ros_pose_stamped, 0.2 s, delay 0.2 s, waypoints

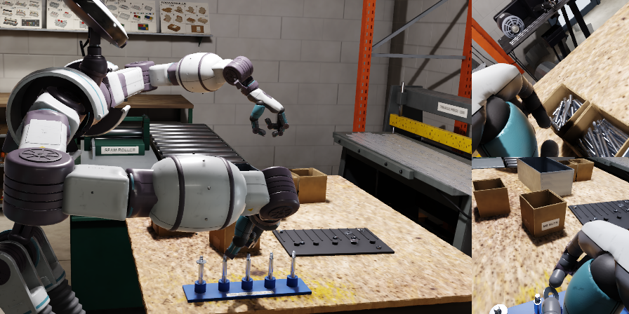R 501 -395 101, -44 17 -88, 36 93 0, 7, tips 24 38 133, 27 74 135, 8 55 82. L 617 422 221, 0 0 -100, -100 0 0, 8, tips 24 -38 133, 26 -79 136, 9 -54 93. Base. Camera 481 -1726 615, 1 98 -21, 100 0 4
right_pose: {position: {x: 0.5007, y: -0.3946, z: 0.1007}, orientation: {x: -0.176, y: -0.954, z: -0.043, w: 0.241}}
right_gripper: {position: 0.0067}
right_thumb: {thumb_x: 0.0239, thumb_y: 0.0376, thumb_z: 0.1333}
right_index: {index_x: 0.0266, index_y: 0.0744, index_z: 0.1355}
right_middle: {middle_x: 0.0085, middle_y: 0.0549, middle_z: 0.0821}
left_pose: {position: {x: 0.6170, y: 0.4225, z: 0.2213}, orientation: {x: 0.707, y: -0.707, z: 0.001, w: 0.000}}
left_gripper: {position: 0.0077}
left_thumb: {thumb_x: 0.0242, thumb_y: -0.0381, thumb_z: 0.1335}
left_index: {index_x: 0.0260, index_y: -0.0786, index_z: 0.1359}
left_middle: {middle_x: 0.0089, middle_y: -0.0538, middle_z: 0.0925}
base: {forward: 0.0000, left: 0.0000, turn_left: 0.000}

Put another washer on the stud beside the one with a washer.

right_pose: {position: {x: 0.4951, y: -0.3930, z: 0.0991}, orientation: {x: -0.189, y: -0.959, z: -0.058, w: 0.203}}
right_gripper: {position: 0.0000}
right_thumb: {thumb_x: 0.0241, thumb_y: 0.0409, thumb_z: 0.1322}
right_index: {index_x: 0.0266, index_y: 0.0721, index_z: 0.1339}
right_middle: {middle_x: 0.0085, middle_y: 0.0544, middle_z: 0.0825}
left_pose: {position: {x: 0.6165, y: 0.4225, z: 0.2219}, orientation: {x: 0.707, y: -0.707, z: 0.001, w: 0.000}}
left_thumb: {thumb_x: 0.0243, thumb_y: -0.0379, thumb_z: 0.1335}
left_middle: {middle_x: 0.0089, middle_y: -0.0539, middle_z: 0.0921}
